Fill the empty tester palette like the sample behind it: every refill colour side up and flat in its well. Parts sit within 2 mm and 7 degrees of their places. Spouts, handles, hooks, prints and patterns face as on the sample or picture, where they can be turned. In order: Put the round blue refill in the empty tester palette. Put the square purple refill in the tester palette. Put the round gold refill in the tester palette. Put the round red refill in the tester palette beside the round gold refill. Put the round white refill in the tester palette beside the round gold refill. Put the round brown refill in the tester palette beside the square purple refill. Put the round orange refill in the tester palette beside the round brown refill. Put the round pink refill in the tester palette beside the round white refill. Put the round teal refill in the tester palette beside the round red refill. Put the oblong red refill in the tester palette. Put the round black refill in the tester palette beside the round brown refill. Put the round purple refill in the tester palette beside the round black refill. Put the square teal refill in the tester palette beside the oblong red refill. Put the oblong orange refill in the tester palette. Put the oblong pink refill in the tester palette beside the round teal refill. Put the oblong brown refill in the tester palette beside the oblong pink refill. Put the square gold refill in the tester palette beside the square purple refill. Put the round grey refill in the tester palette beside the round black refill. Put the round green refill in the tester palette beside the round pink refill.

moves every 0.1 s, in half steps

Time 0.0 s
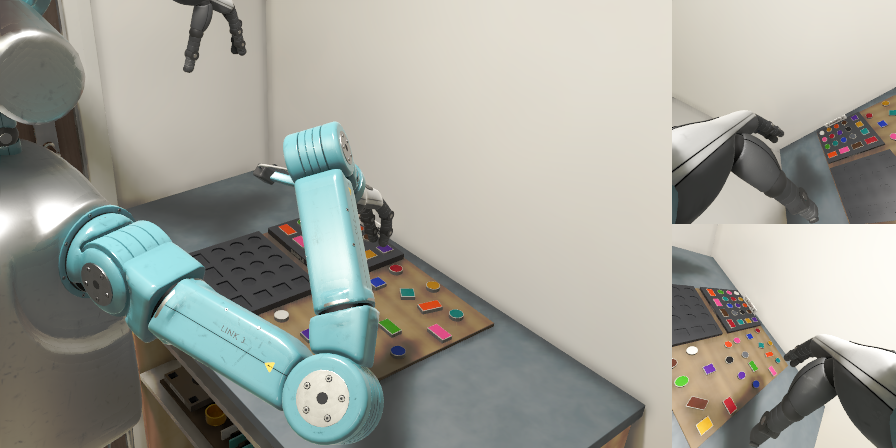C530 R508645478500600500560500580096t515488623i521606624m504606625e501643403 L451601558500600500440500420096t515512623i521394624m504394625e371577562

hold
Rm500498500
Ri498500500m500481499
Ri496500500m500456485
Ri495500500m501446462
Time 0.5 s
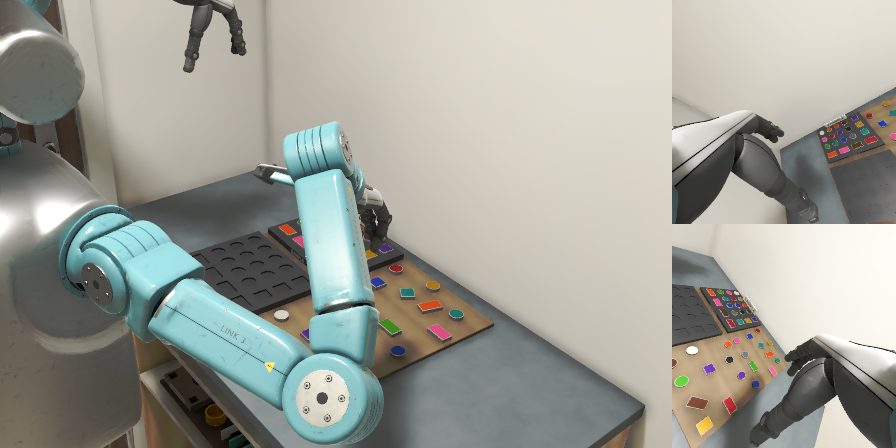C530 R508645478500600500560500580085t515488623i518605624m504571617e501643403 L451601558500600500440500420096t515512623i521394624m504394625e371577562

Rm502460457
Ri498500500m502483470
Rm501496488
Rm500499494
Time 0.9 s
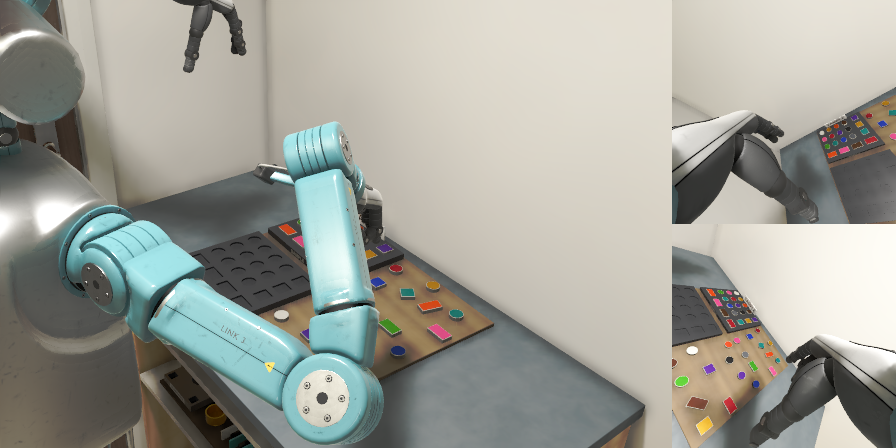C530 R508645478500600500560500580072t515488623i516605624m506544579e501643403 L451601558500600500440500420096t515512623i521394624m504394625e371577562

Ri500499500m500500495
R500502500t500506501i500494501
R500504500t500511501i500489501
R500506500t500512501i500486498
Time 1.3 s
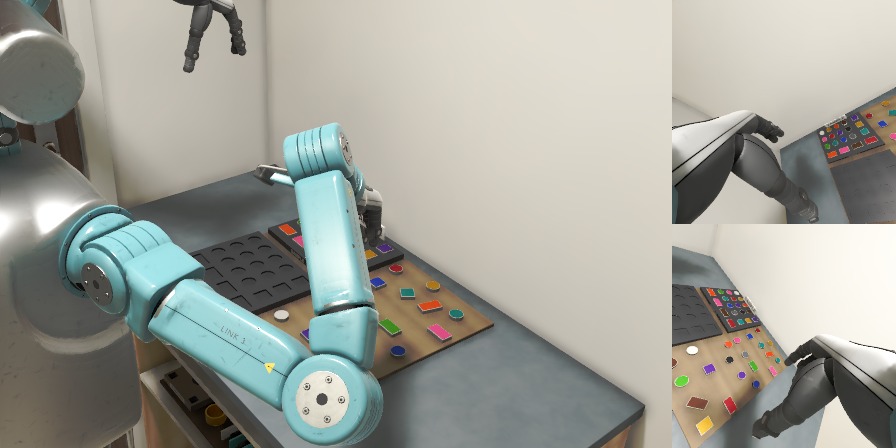C530 R508645478500600500560500580058t515496624i516596625m506544574e501644403 L451601558500600500440500420096t515512623i521394624m504394625e371577562

Rt500511499i499486492
Rt500511493i500487485
Rt500513485i501489486
Rt500510484i501490491
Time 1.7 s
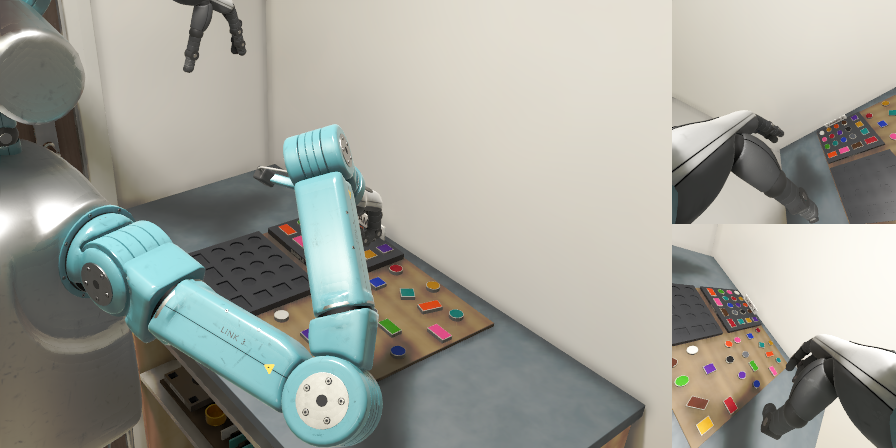C530 R508645478500600500559500580033t516513614i516577609m506544574e501644403 L451601558500600500440500420096t515512623i521394624m504394625e371577562

Rt501508489i501497497
R500498500i500497499 L500498500
R499490498e500492500 L499490498e506502504
R499478498i500499500e500482500 L498478496e511500508
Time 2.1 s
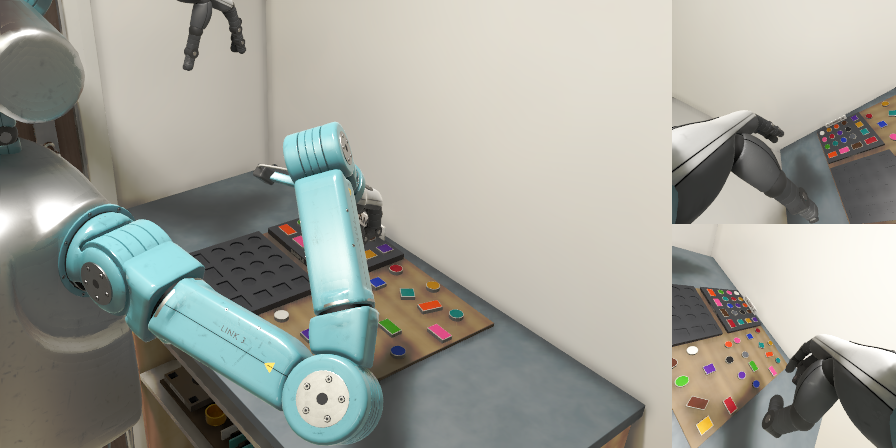C530 R508644477500600500560500580025t517518607i516573608m506544574e501643403 L451600557500600500440500420096t515512623i521394624m504394625e371577562

R499466498t500505499i501496499m500500499e497468499 L499466498e513492507
R499456498t500503500i500499500m500500501e496456496 L497456499e510480502
R500448500502500499500i500497499m500500499e496444493 L499448498502500499500e510474497
R500442500t500499500i500502500m500500501e498438492 L500444500e512472492
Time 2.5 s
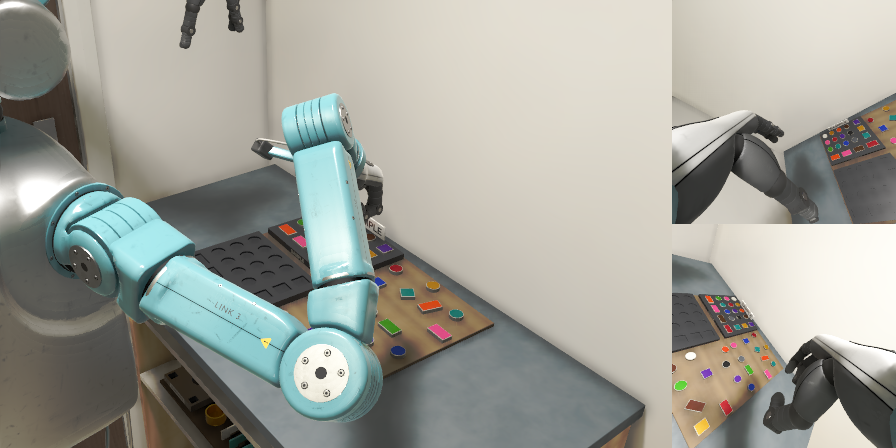C530 R507634477500600501559499580021t516521606i517571607m506544574e500634403 L450590557501600501440501420096t515512623i521394624m504394625e374574563

R500452500t500499500i500501500e497446495 L500452500e510472493
R500456500t501500500e497448495 L500456500e505470493
R500460500t500501500e497452495 L500460500e505470493
R500464500e497458495 L500464500e504472496
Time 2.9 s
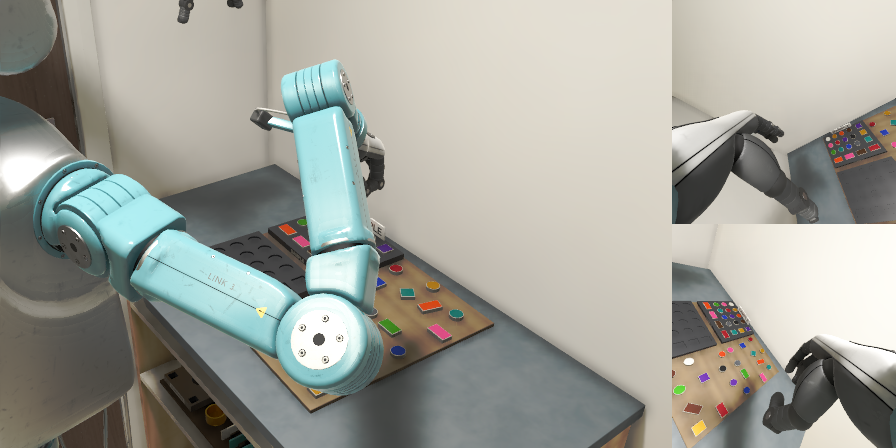C530 R507625477500600501560499580021t517521606i517572607m506544575e500623401 L450580557500600501440501420096t515512623i521394624m504394625e375568561

R500462500m500500499e496456496 L501464502e504472496
R500462500e496454496 L501462502e504470496
R500460500e497452495 L500460500e504470496
R500460500e497450495 L500460500e505470493
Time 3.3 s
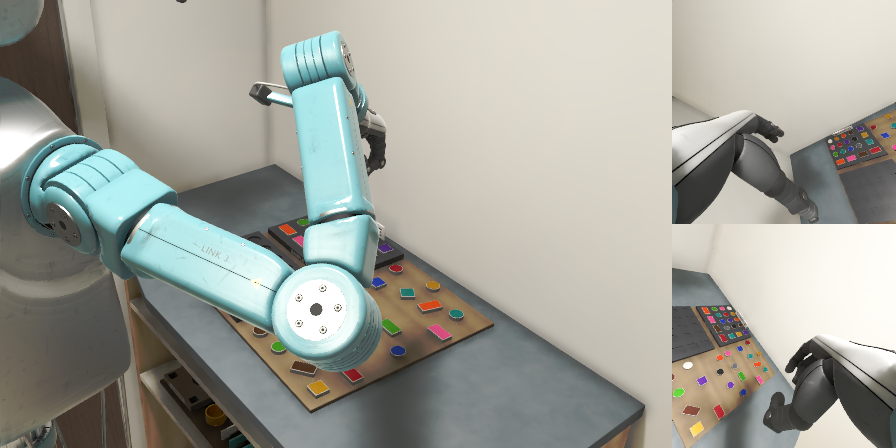C530 R507616477500600501559499580021t517522606i517572607m506544574e499614400 L450572557500600501440501420096t515512623i521394624m504394625e376562560

R501464502500500500500e497456495 L501464502e504472496
R500464500e498456496 L501464502e506472495
R500462500e498456496 L502462499e506472495
R500460500e498454496 L502462499e506472495
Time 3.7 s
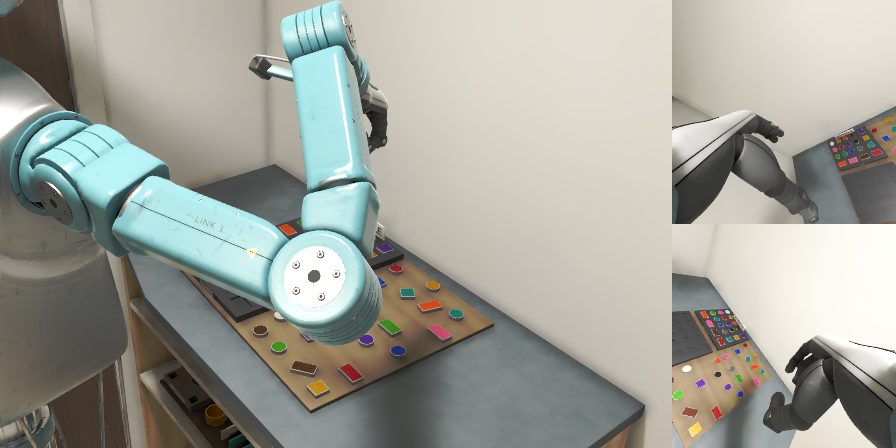C530 R507609477500600500559500580021t517522606i517572607m506544574e498604399 L450564557500600501440501420096t515512623i521394624m504394625e377556559

R501462502e498454496 L501464502e507472496
R501462502e498456496 L501464502498500501500e509476496
R501468502e497462499 L501468502e510480497
R500478500e498476501 L501478502e510488502
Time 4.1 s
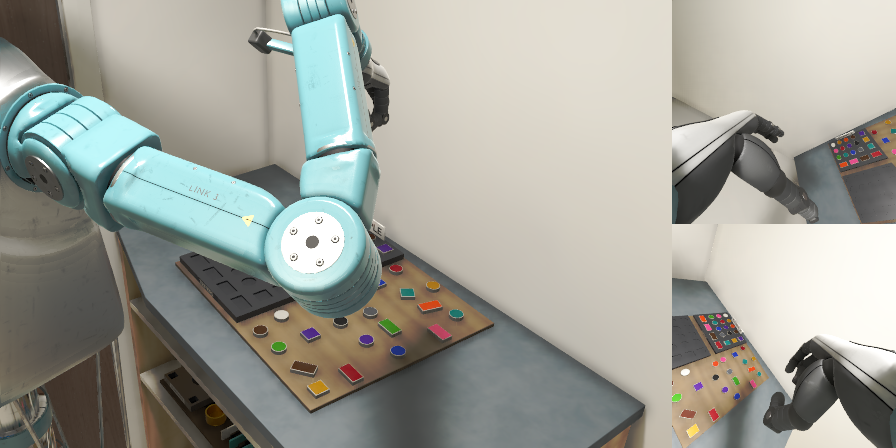C530 R508601478500600500560500580021t517522606i517572607m506544574e498595398 L451557557500600500440500420096t515512623i521394624m504394625e379551558

R500490500e499492503 Le509500504
R500498500498500501500e502500504
Re502498504
R500500500500500500500
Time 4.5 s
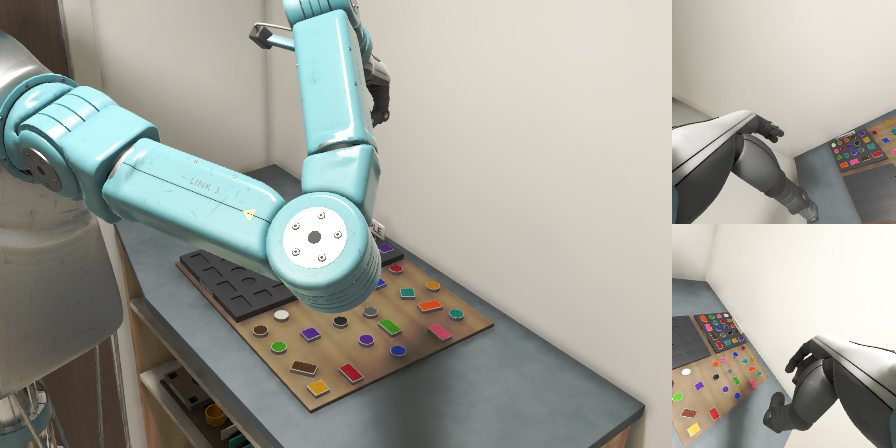C530 R508601478500600500560500580021t517522606i517572607m506544574e498594399 L451557558500600500440500420096t515512623i521394624m504394625e380551558

hold
hold
B499499503
B496494512
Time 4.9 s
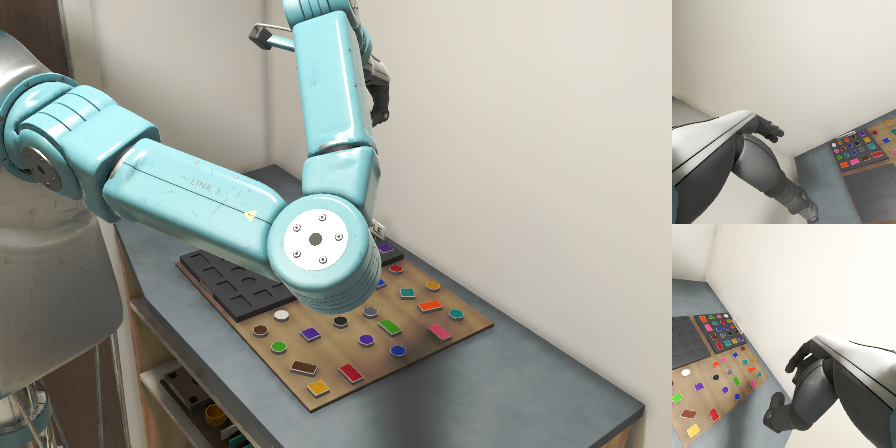C530 R508601478500600500559500581021t517522606i517572607m506544574e498595399 L450557558500600500441500419096t515512623i521394624m504394625e379551558

B493487526
B489480540
B485473552
B483468562
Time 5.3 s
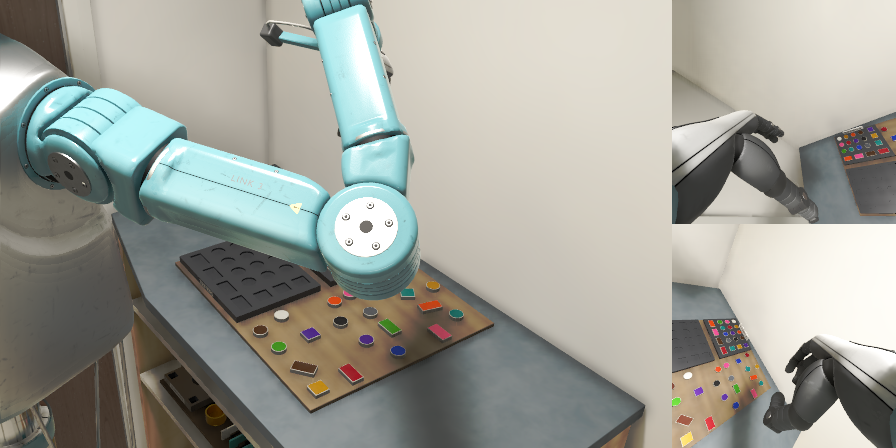C530 R509601485500600500548500588021t517522606i517572607m506544574e508594404 L442557557500600500452500412096t515512623i521394624m504394625e373551549

B482465569
B481463572
B480463572
B481465570
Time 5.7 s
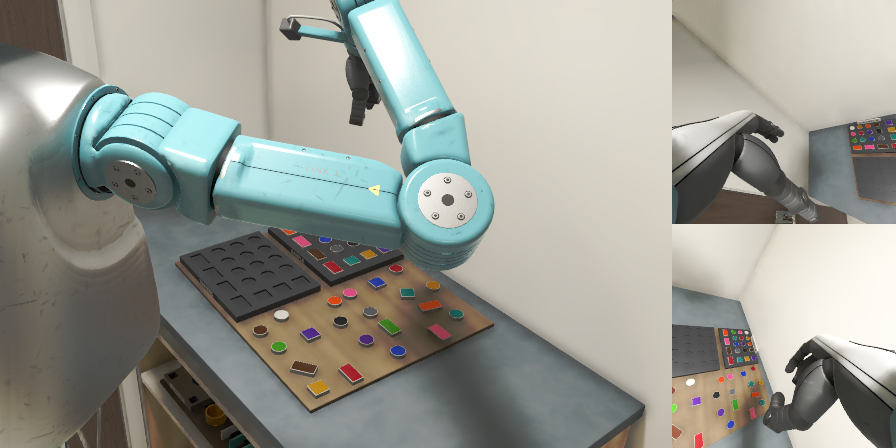C530 R510601497500600500528500596021t517522606i517572607m506544574e527594418 L429557552500600500472500404096t515512623i521394624m504394625e363551531

R500498500 B483468565
B485472556
B488477545
B491484532
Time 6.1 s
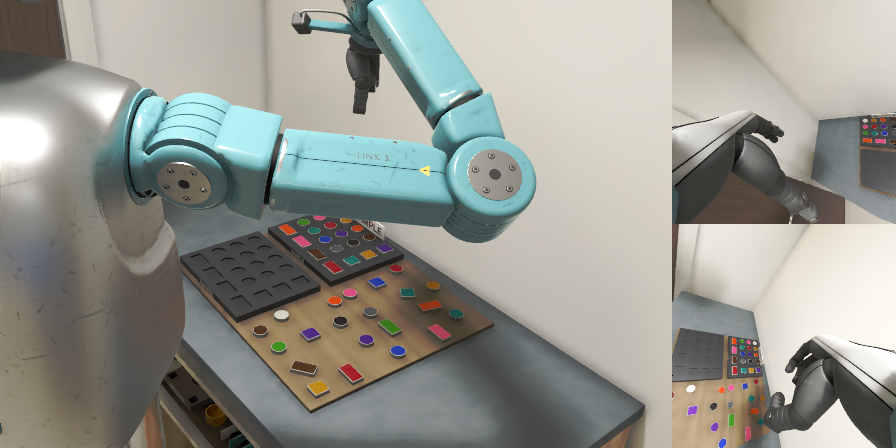C530 R510601506500600500512500599021t517522606i517572607m506544574e539594431 L421557547500600500488500401096t515512623i521394624m504394625e358551514

B495491518
hold
hold
hold
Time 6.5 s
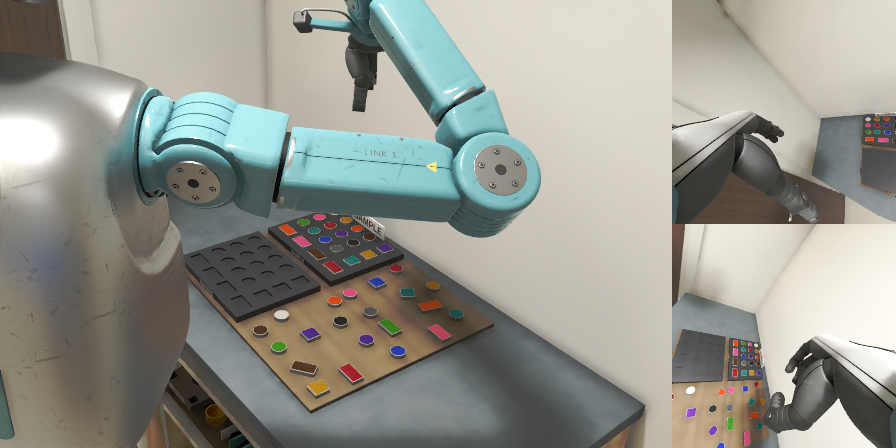C530 R509601507500600500510500599021t517522606i517572607m506544574e541594434 L419557547500600500490500401096t515512623i521394624m504394625e358551511

hold
hold
hold
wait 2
R501502502
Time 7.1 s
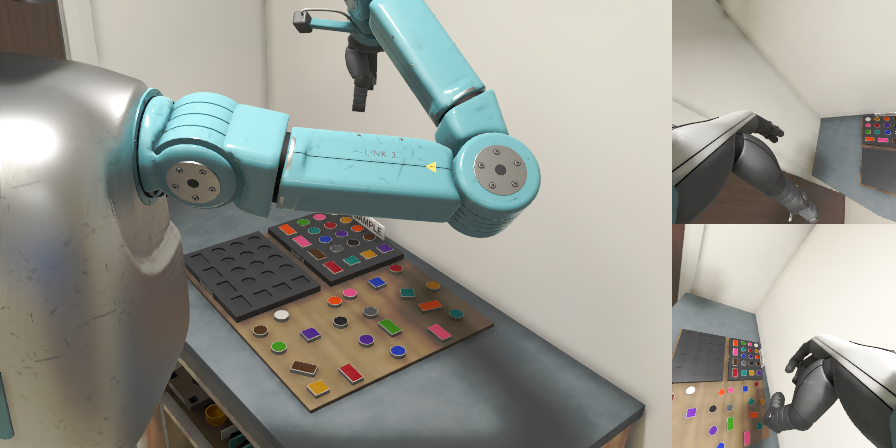C530 R509601507500600500510500599021t517522606i517572607m506544574e541594434 L419557547500600500490500401096t515512623i521394624m504394625e358550511

R504510509504502503500
R510522520504506504500
R517536530508512507500
R522550536511516508500
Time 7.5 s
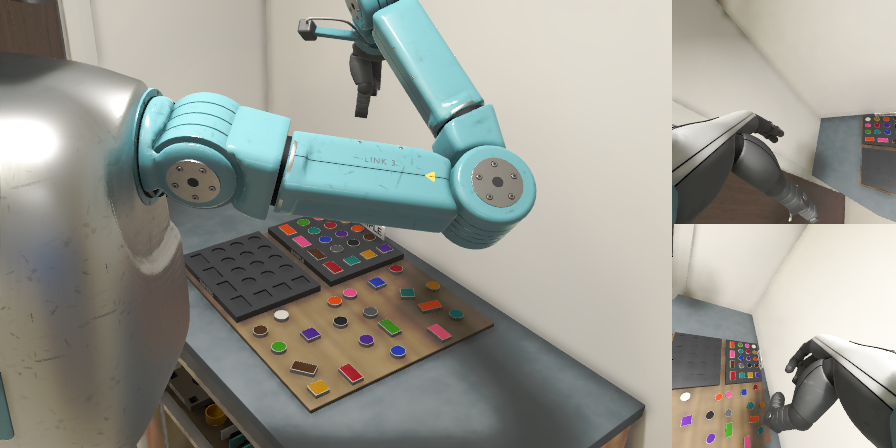C530 R511605511497600503514497599021t517522606i517572607m506544574e540600435 L419557547500600500490500401096t515512623i521394624m504394625e358550511

R527564540512518510500e478582504
R533578539512524510500e469592500
R537594533510528511500e456602493
R538608523507534510500e445606483
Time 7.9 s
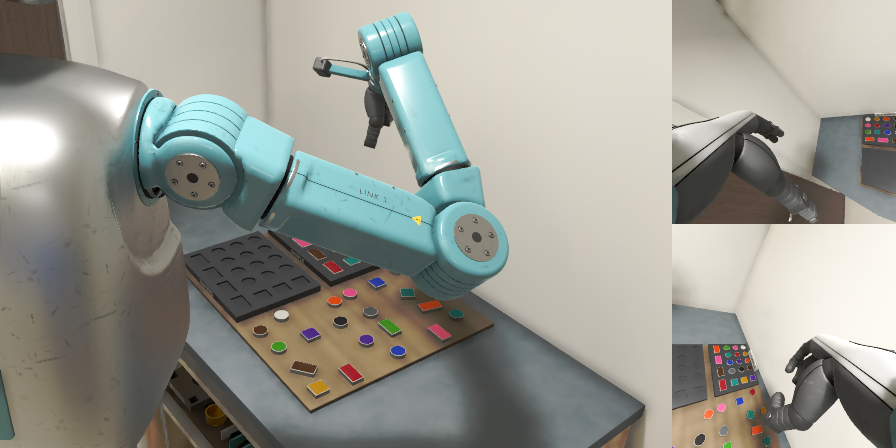C530 R517621519490599512531492595021t517522606i517572607m506544574e534619435 L419557547500600500490500401096t515512623i521394624m504394625e358551511

R541622511505538506500e434604475
R539632494502540504500e422600465
R535638476496540502500e414592458
R531638460493540499500e407580453
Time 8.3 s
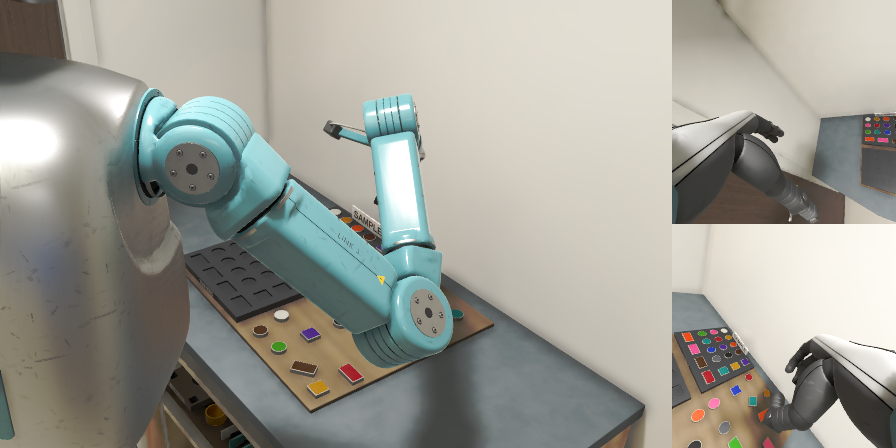C530 R525648519490598516556492583021t517522606i517572607m506544574e518639428 L419557547500600500490500401096t515512623i521394624m504394625e358550511

R524632445489538496500e406568451
R516622434486536494500e408554450
R507610429484532495500e414542454
R502592432486526494500e423530458
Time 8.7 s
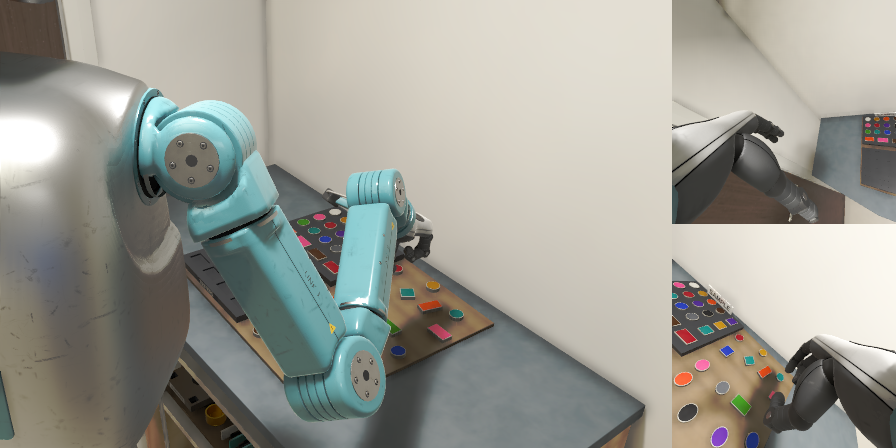C530 R529673506496600509575498566021t517522606i517572607m506544574e499651418 L419557547500600500490500401096t515512623i521394624m504394625e358551511

R500572437486520494500e436520467
R497552450488514495500e450512476
R497534468491510496500e468506485
R498518483e484502495
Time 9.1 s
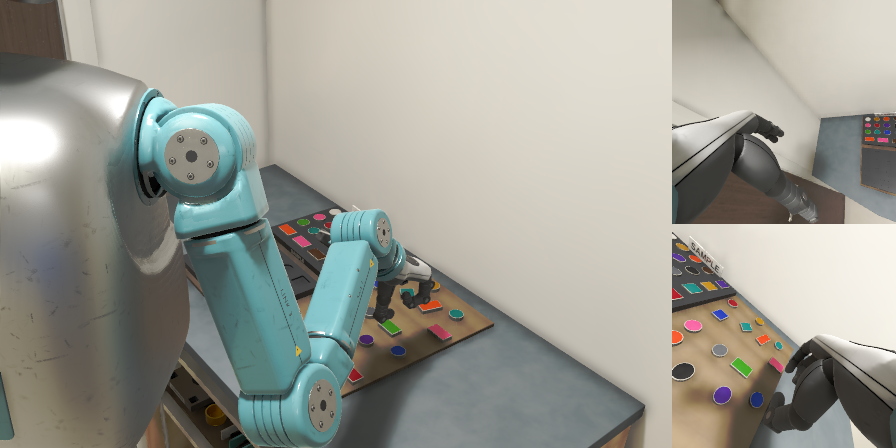C530 R529685495500600501582500557021t517522606i517572607m506544574e488654412 L419557547500600500490500401096t515512623i521394624m504394625e358550511

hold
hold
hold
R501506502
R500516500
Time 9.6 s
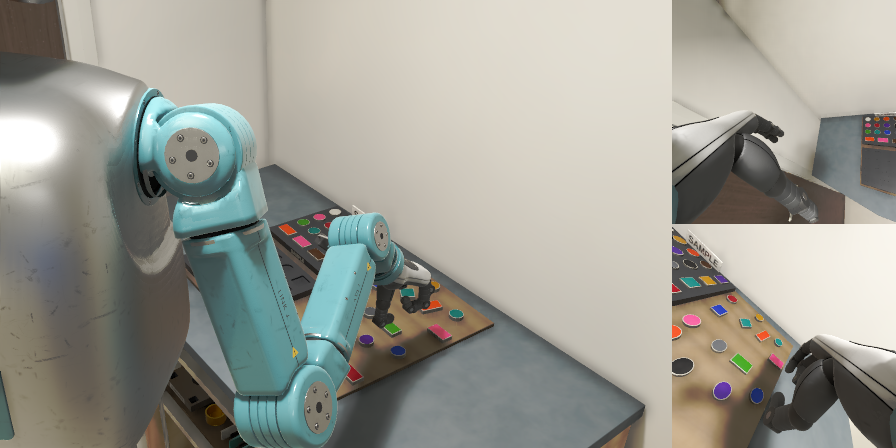C530 R529686494500600500582500557021t517522606i517572607m506544574e488654412 L419557547500600500490500401096t515512623i521394624m504394625e358551511

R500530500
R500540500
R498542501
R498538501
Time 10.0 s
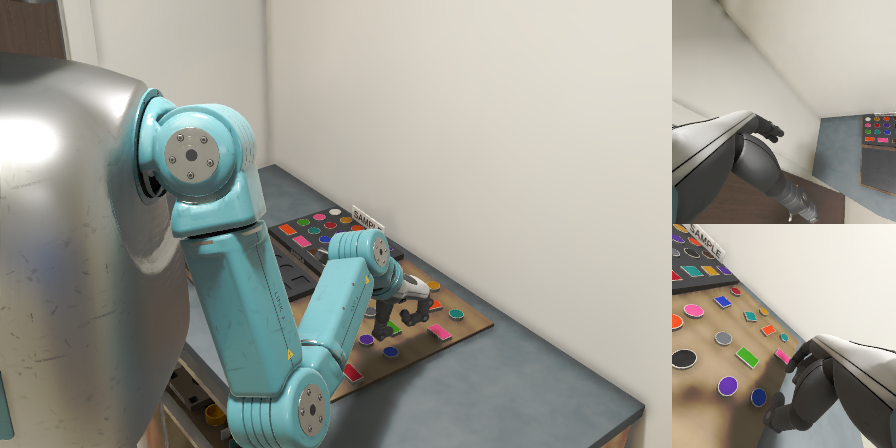C530 R529694494500600500582500557021t517522606i517572607m506544574e485655411 L419557547500600500490500401096t515512623i521394624m504394625e358551511

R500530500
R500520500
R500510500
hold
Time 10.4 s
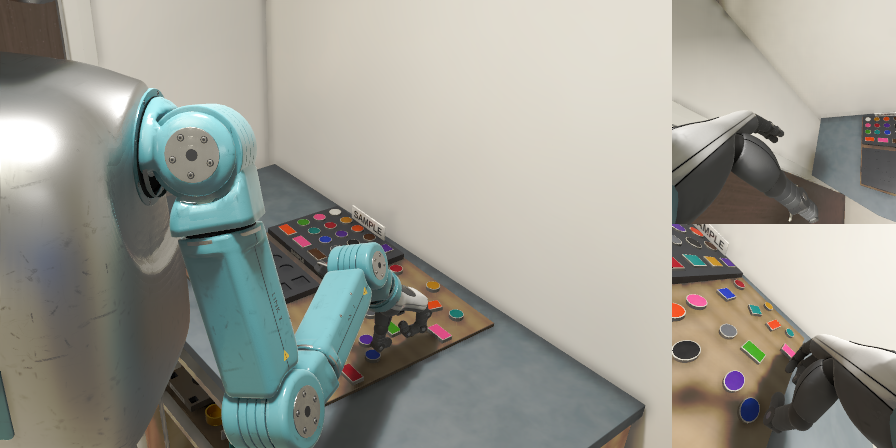C530 R529698494500600500582500557021t517522606i517572607m506544574e484655411 L419557547500600500490500401096t515512623i521394624m504394625e358550511

hold
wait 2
R497496499
R493494499
R485492496500504500500
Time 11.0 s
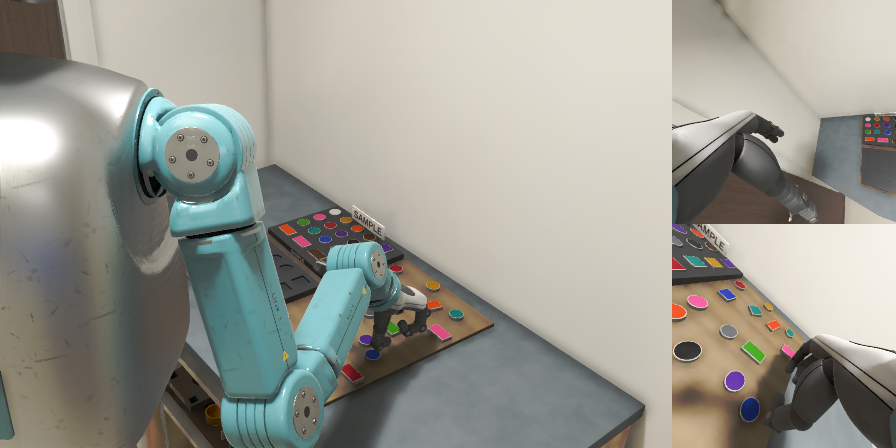C530 R528698494500600500582500557021t517522606i517572607m506544574e484655411 L419557547500600500490500401096t515512623i521394624m504394625e358550511

R477494494500508500500
R470498493500514500500e485502496
R466502495498520501500e492502497
R470504495498526501500e493502504
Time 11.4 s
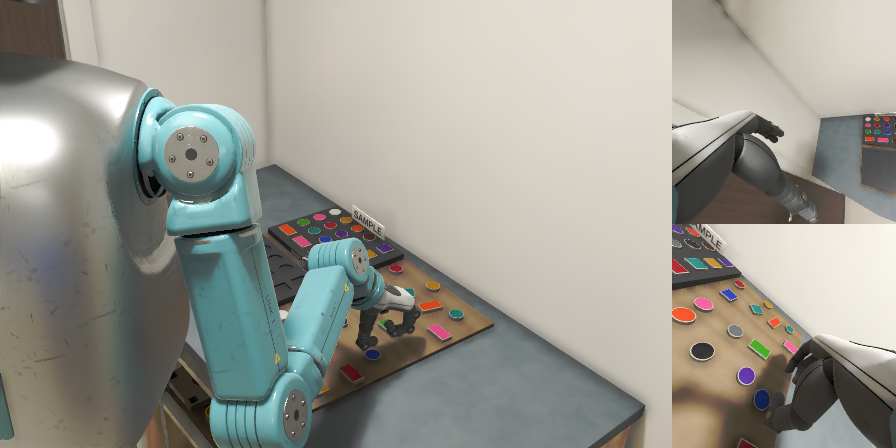C530 R522697493500600500587500549021t517522606i517572607m506544574e481656410 L419557547500600500490500401096t515512623i521394624m504394625e358551511

R476504496501528502500e493504508
R483506497500524500500e499502507
R490508498500514500500e503502505
R497506499500506500500e504500503
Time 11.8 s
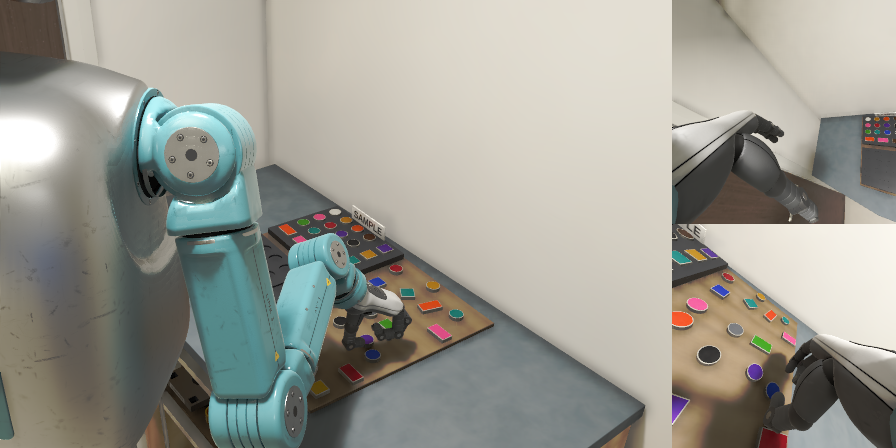C530 R519698492500600500594500535021t517522606i517572607m506544574e480656412 L419557547500600500490500401096t515512623i521394624m504394625e358550511

hold
hold
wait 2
R500502500
R499506498e512496496
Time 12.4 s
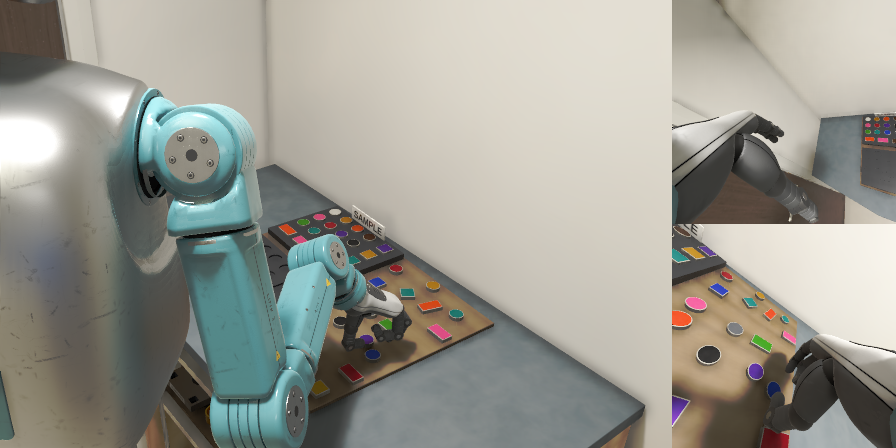C530 R519699492500600500594500534021t517522606i517572607m506544574e480656412 L419557547500600500490500401096t515512623i521394624m504394625e358550511

R501510497e513496496
R501512497e507496496
R499512498
R500510500
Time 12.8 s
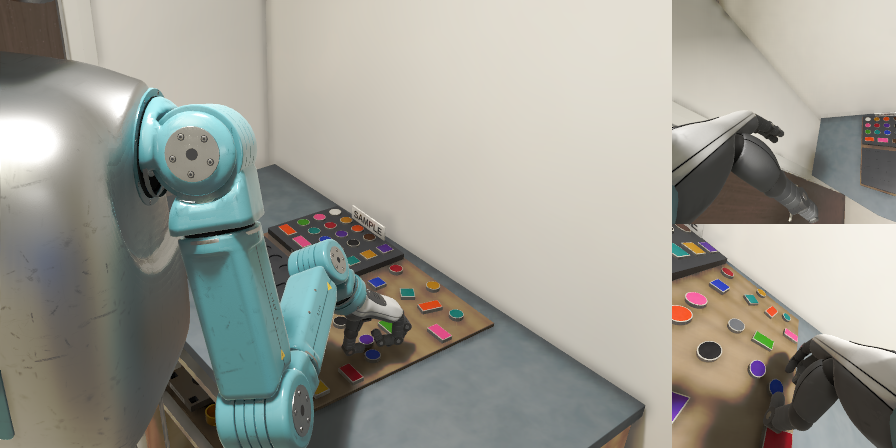C530 R519701492500600500594500534021t517522606i517572607m506544574e482655411 L419557547500600500490500401096t515512623i521394624m504394625e358550511

R500510500
R500510500
R500512500
R500512500
